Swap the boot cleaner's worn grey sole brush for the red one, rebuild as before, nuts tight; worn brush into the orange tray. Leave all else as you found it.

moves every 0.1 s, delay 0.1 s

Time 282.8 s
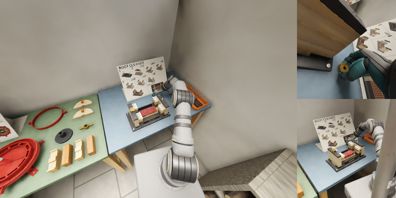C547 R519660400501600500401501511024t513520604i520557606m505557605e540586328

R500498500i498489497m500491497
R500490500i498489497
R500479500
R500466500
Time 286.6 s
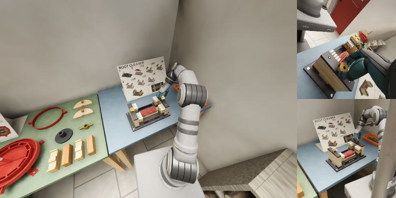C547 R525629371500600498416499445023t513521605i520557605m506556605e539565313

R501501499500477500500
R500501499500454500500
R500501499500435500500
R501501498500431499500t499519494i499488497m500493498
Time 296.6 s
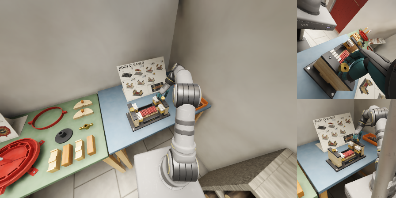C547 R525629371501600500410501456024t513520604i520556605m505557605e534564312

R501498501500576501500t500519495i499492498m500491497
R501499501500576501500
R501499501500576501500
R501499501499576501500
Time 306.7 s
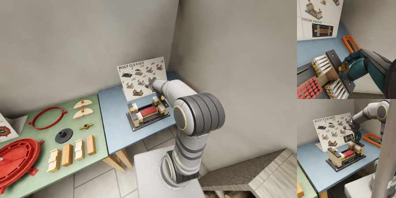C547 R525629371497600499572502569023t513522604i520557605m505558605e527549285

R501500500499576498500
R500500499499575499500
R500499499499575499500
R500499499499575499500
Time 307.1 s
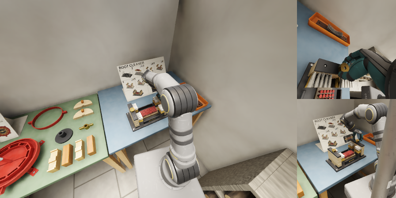C547 R526629371499600501599501485023t513521604i520557605m505557605e522556301

R500499499499574500500t501516496i499492499m500492498
R500499499499566500500t500507498i500497499m500497499
R500499500499555500500t500499500i500500499m500500499
R499499500499545500500t500499500i500501500m500501500
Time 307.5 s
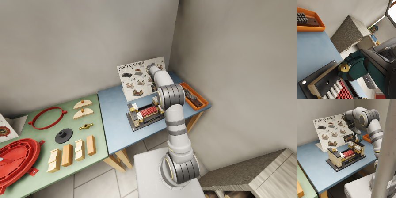C547 R526629371500600501566501425024t513521604i520557605m505557605e521567314

R500500500499539500500t500499500i499502500m500502500e501515512
R500500500499529500500t500498500i499502500m500502500
R500500501500518500500t500496500i499504500m500504500e494507504
Rt500495500i500506500m500505500
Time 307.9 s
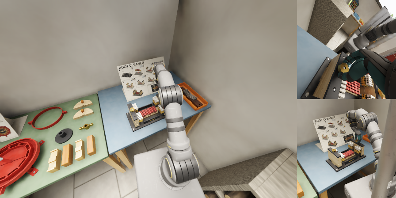C547 R525629371500600500522500402028t513519604i520559605m505560605e522572319

Ri500504500
hold
hold
R501500499500478500500
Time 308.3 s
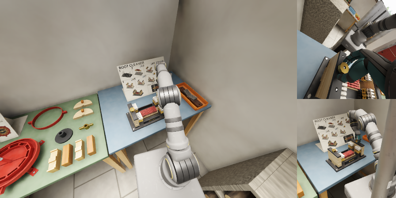C547 R525629371500600501511501401038t512514604i520564605m505564605e521572319

R501500499500455500500
R500499499500436500500
R500499500500428500500
R500499500500425500500
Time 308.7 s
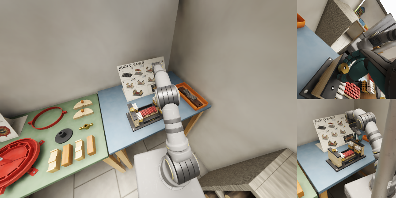C547 R526630371500600501543501410038t512514604i520564605m505565605e518569316

R501499500500424499500
R500499500500423499500
R500499500500423499500
R500499500500423500500
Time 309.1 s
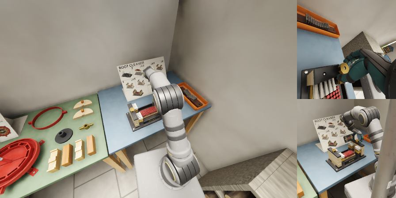C547 R526629371499600500594501467039t512513604i520564605m505565605e517559304

R500499500501424500500
R499500500501424500500
R499500499501425500500
R499500499501429500500
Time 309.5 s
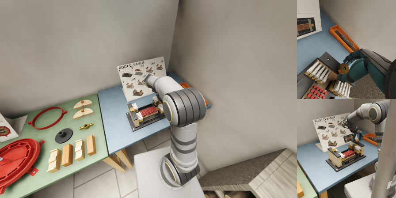C547 R526629371499600500589501546039t512513604i520564605m505565605e523550288

R500499499501434500500
R501499500501441500500
R501498501501449501500
R502498502502455501500
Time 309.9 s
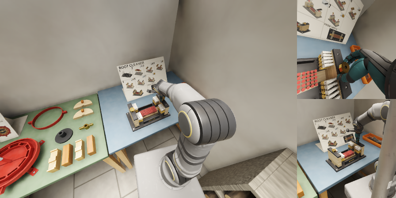C547 R525630371500600498536502593039t512513604i520565605m505565605e530547277

R502498502502460501500
R503498502502460500500
R502498502502458500500
R501498503502455500500
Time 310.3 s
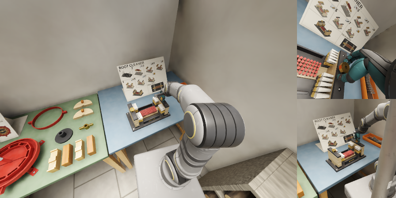C547 R525630370500600498491502600039t512513604i520564605m505565605e532547276

R499498503502449501500
R499498503502441501500
R499498503502433501500
R499498503502427501500
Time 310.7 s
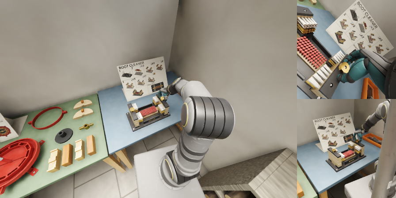C547 R526630370501600498444502582039t512513604i520564605m505565605e531548282

R499499502501425502500
R500500501500424502500
R501501500500424501500
R501501499500424501500
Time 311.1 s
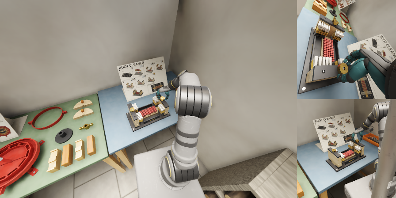C547 R525629371501600500404501529039t512513604i520565605m505565605e531554299

R500501499500424500500t500505500i500496500m500496500
R500500499499424500500t500506500m500495500
R500500500499425500500i500496500m500495500
R501500500499425500500t500504500i500496500m500495500
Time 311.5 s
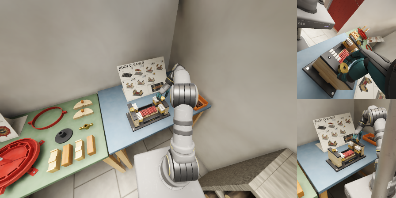C547 R525629371501600501418501442032t513517604i520562605m505562605e531564313

R500500500499433500500t500504500i500496500m500495500e493519516
R500500500499454500500t500504500i500501500m501500500
R500499500499475500500t500505499i500498500m500498499
Rt500513497i500495499m500495498
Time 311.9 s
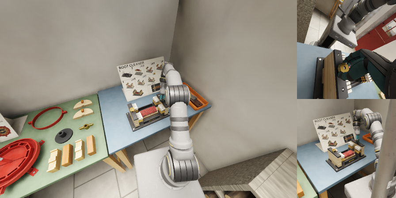C547 R526629371500600500477500403027t513519605i520559605m505558605e529572320

Rt500519494i499491498m500491497
Rm500492497
Rt500519494i499491498m500490497
R500499499501508500500
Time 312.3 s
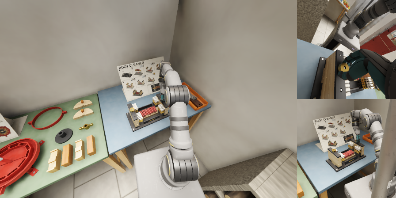C547 R526630371500600500485500401024t514521604i520557605m505557605e529572320

R500499500501529500500i499492498
R500499500501550500500
R500499500500566500500t499515496i499495499m499493498
R500499500499573500500t500513497
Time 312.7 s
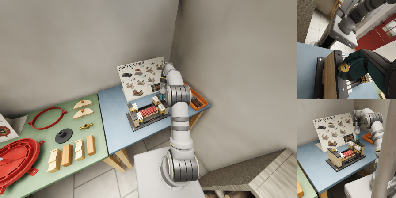C547 R526630371500600501464501407023t513521604i520557605m506557605e531571319

R499499501499575500500
R499499501499576501500
R500499501500576501500t500515496
R500499501500576501500t500517495i499494498m500492497
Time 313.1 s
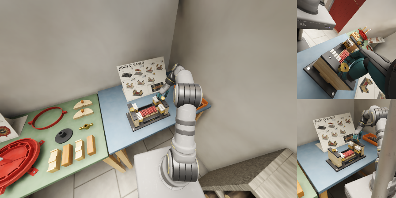C547 R525630371501600500409501458024t513520605i520557605m505557605e535562311

R500499501500576500500t501519494i499493498
R501499501500576500500t501520494m500491497
R501499501500575500500
R501499500500572501500
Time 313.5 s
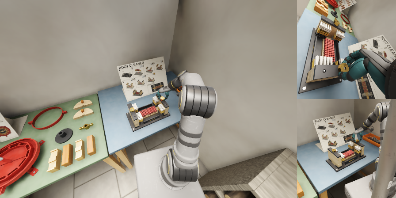C547 R525630371501600500407501537023t513520604i520556605m506557605e534552295

R501500500500565501500
R501500500500557500500
R501500500500550500500
R501500500501545500500
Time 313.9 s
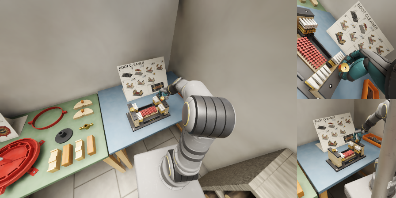C547 R525630371500600498455502589023t512521604i521557605m506558605e532548280

R500500501501542500500
R500500501501540500500t503518495i498492498m499488496
R500500501500540499500
R501500501500545499500
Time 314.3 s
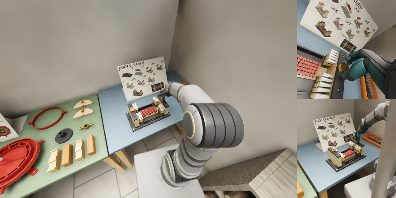C547 R525630371499600499500501600023t512522604i521558605m505558606e532547275

R501500501500551498500
R502500501500559498500
R502500501500566498500
R502500501500572498500
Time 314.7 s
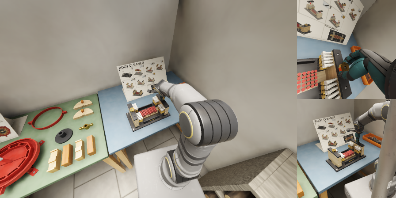C547 R525630371498600499541502591023t513523604i520558605m505559606e530547278

R502500501500575497500
R501500500499576498500
R501500500499576498500
R501500500498576498500
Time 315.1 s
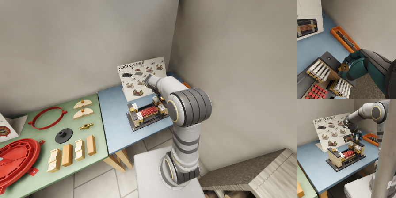C547 R525629371498600501595502530023t514522605i520557605m505557605e525551292

R500500500498576499500
R500500500498575499500
R500500500499575500500t500518494m500491496
R500500500499568499500t500509498i500496499m500495498
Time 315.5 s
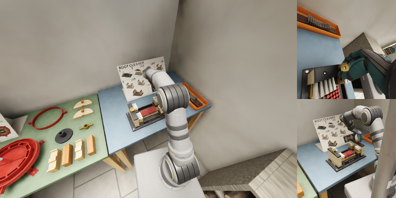C547 R526630371499600501592501460023t514521605i520557605m505557605e520561308

R500500500499558500500t501500500i500501500m500500501
R500499500499549500500t500499500m500501500
R500500500499543500500t500499500i499502500m500501500e503515513
R500500500499531500500t500498500i500502500m500502499
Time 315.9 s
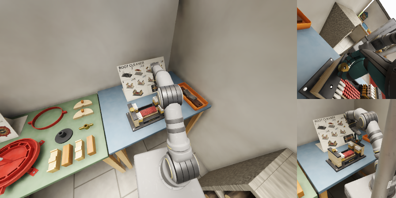C547 R525630371500600501543501410026t514520605i520558605m505558606e521570317

R500500500500518500500t500497500i500503500m500503500
Rt500493500i500506500m500506500
R501499500t499495500i500504500
Rm500503500
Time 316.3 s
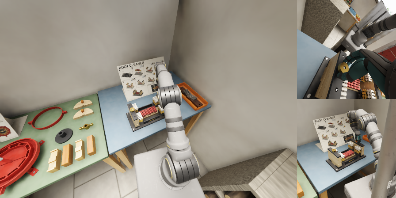C547 R525630371500600500513500401032t514517605i520562605m505561605e521572319

Rt499500500
R501499500500498500500
R501500500500480500500
R500500500500458500500
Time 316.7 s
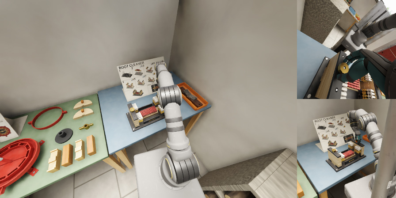C547 R526630371500600501512500401039t513513605i520565605m505565606e521572319

R500500500500440500500
R500500500500430500500
R501499500500426500500
R500499500500424499500
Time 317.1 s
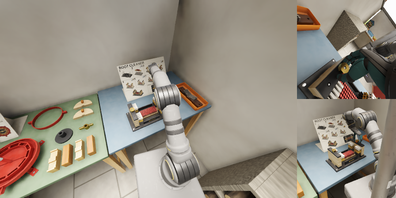C547 R526630371499600501566501425039t512514605i520565605m505565606e518567314

R500499499500423499500
R500499499500423499500
R500499500500423500500
R500499500501424500500
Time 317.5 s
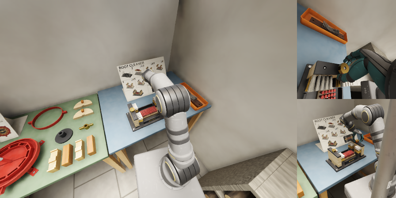C547 R526630371499600500599501485039t512514605i520565605m505565606e518557301

R500500500501424500500
R500500499501425500500
R499500499501429500500
R499499499501434500500
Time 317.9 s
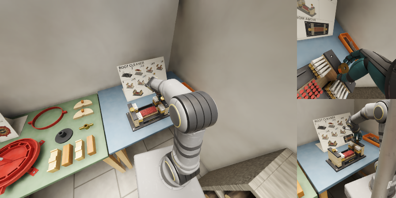C547 R526630371499600499573501569039t512514605i520565605m505565606e526549285

R500499499501440500500
R501499500501448500500
R502498502502455501500
R502498503502459501500
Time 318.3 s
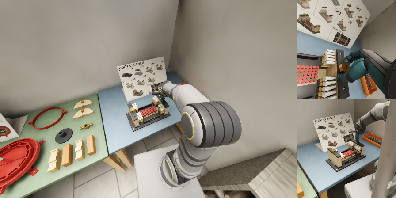C547 R525630370500600498524502597039t512514605i520565605m505565606e531547276

R503498503502460500500
R502498502502458500500
R501498502502456500500
R500498503502453501500
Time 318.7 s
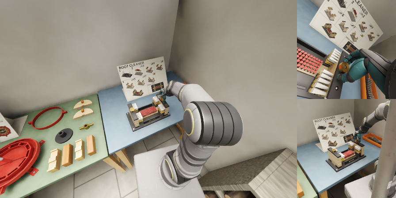C547 R526630370501600498476502597039t512514605i520565605m505565606e532547277

R499498503502444501500
R499498503502435501500
R499498503502428501500
R500499502501425501500
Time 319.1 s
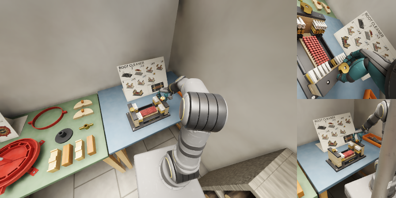C547 R526630371501600499432502574039t512514605i520565605m505565606e531549285

R500500501500424501500
R500500500500424501500
R501501499499424501500e499536552
R501501499499424501500t500504500i500497500m500496500
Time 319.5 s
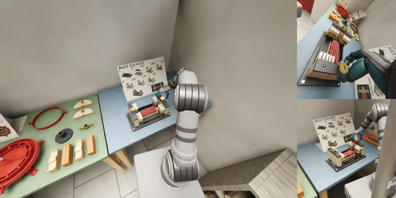C547 R525630371501600501400501493039t512514605i520565605m505565606e532556302

R501501499499425500500t500506500i500495500m500494500
R500500500499425500500t500506500i500495500
R500500499499425500500t500506500i500495500m500494500
R500500500499430500500t500505500i500495500m500494500e493521518
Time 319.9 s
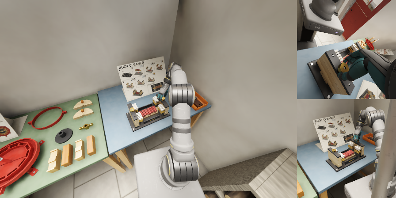C547 R525630371500600501436501423028t513519605i520560605m505560606e531567316

R500500500499449500500t500501499i500499500m500499499
Rt500509497i499497499m500497498
Rt500517495i499495498m500494497
Rt500519494i499493498m500492497
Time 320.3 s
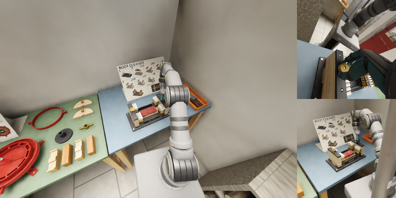C547 R526630371500600500481500402026t514520605i520558605m505558605e529572320

Rt500520494i499492498m500491497
hold
R499499499501505500500
R500499499501524500500m500492497
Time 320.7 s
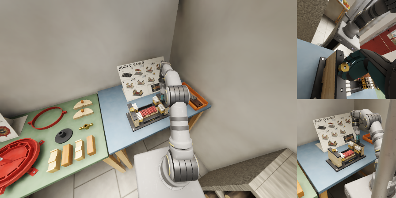C547 R526630371500600500485500401023t514521604i520557605m505557605e529572320

R500499500501545500500
R500499500500562500500
R499499500499570500500t499513496i499496499m500494498
R499498500499573501500t499513497
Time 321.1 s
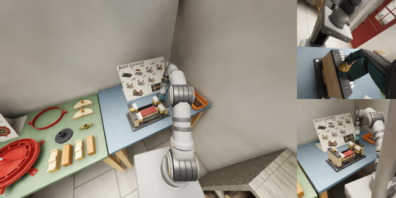C547 R526630371501600501444501417023t513521604i520557605m506557605e532570318

R499498500500574501500
R500498501500575501500
R500498501500575501500t501516496i499495499
R500499501499575501500t501518495i499494499m499493498
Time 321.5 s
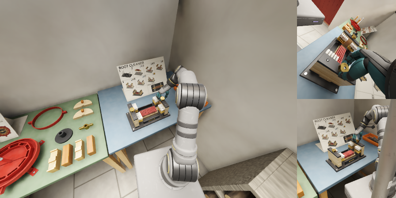C547 R525630371501600500402501481024t512520604i520557605m506557605e535560308

R500499501500574501500t501520494i499493498m499492497
R500499501500574500500
R501499501500573500500
R501499500500567500500
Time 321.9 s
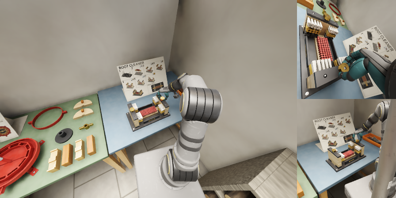C547 R525630371501600499412501548024t512521604i520557605m505557605e533551292

R501499500500560500500
R501499500500554500500
R501499501501548500500
R501499501501544500500t503517495m500490497
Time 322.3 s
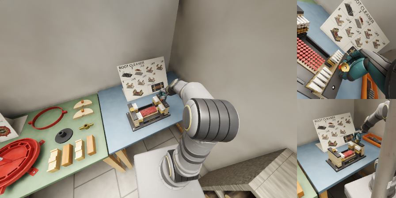C547 R526630371501600498462502592023t512522604i520558605m505559605e532547279

R500499501501540500500
R500500501501541500500
R500500501500544500500
R501499501501548499500
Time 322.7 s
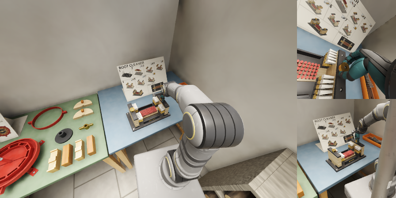C547 R525630370499600499512502599023t512523604i520558605m506559605e531547275

R501499501500554498500
R502500501500562498500
R502500501500568498500
R502500501500573498500
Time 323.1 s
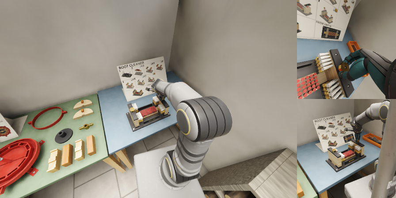C547 R525630371498600499564502577023t513523604i520558605m506559605e529548280

R502500500500574498500
R501499500499575498500
R501499500499575499500
R501499500499574499500
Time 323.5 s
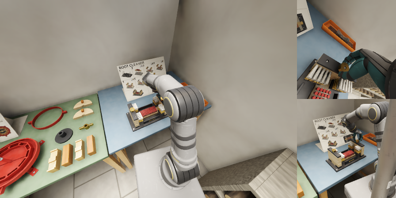C547 R526630371499600500598501520023t513522604i520557605m506558605e524552294

R500499499499562499500
R500499499499541499500
Rt505519495
hold
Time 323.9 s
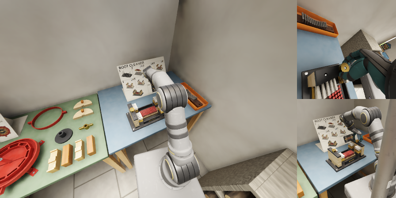C547 R526630371500600500587500450023t510522604i520557605m506558605e520561307

hold
hold
hold
R500500499500509500500t507527489i498489497m498485494
R500500499500518500500t508531486i498487496m498483493
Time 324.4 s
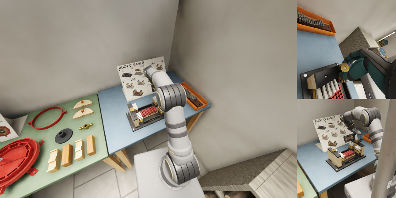C547 R526630371500600500585500447023t511522604i521557605m506558605e519562309

R500499499500526500500t508533486i497485496m498482493
R500499498500530501500
R500499498500532501500
R499500498500531501500
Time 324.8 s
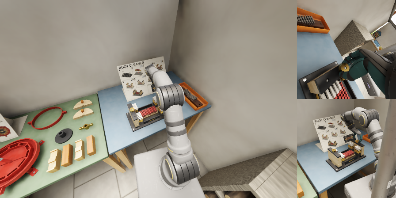C547 R526630371500600500571500430022t511522604i521556605m504558605e519565312

R500500499500523500500t509533485i497485495m501484493
hold
hold
hold
